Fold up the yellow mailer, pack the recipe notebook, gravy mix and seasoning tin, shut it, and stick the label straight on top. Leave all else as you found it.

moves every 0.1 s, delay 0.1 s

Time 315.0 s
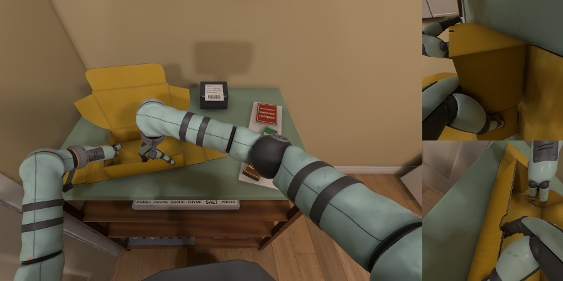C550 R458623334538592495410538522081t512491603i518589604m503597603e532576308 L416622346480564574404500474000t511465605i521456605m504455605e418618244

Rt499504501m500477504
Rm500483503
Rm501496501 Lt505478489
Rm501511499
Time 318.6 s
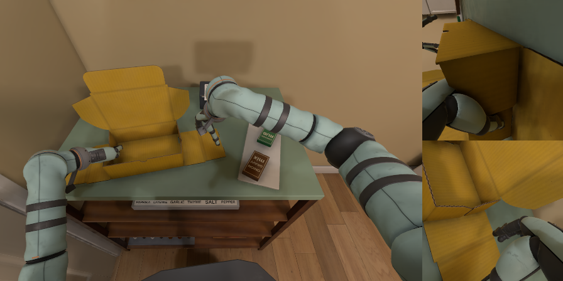C550 R499608351515599495441513580081t513490603i518589604m504590605e572574312 L416625346479566573404500472000t511466605i518455605m503455605e418618244

R541523512502512505500
R531525509500509506500
R519526505498506506500
R510522503497504505500
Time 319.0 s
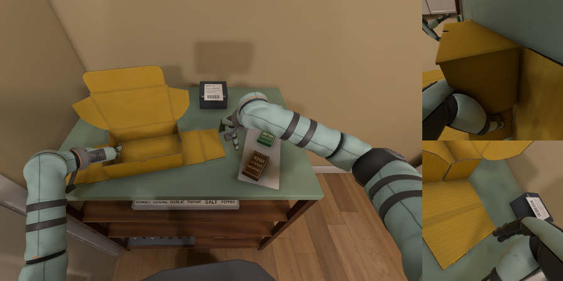C550 R515619356505600495454507588081t513490603i518589604m504590605e587580304 L415625346479565573404500472000t511466605i518455605m503455605e418618244

R504515501498502503500
R501508501499501502500
hold
hold
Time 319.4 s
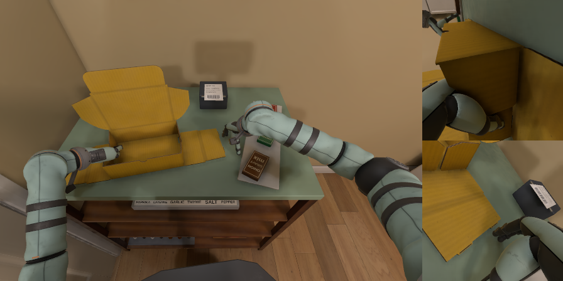C550 R517625357500600492456508589081t513490603i518589604m504590605e590584300 L415625346479565573404500472000t511466605i518455605m503455605e418618244

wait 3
R498499500
hold
hold
Rm500503500
Rm500506499
hold
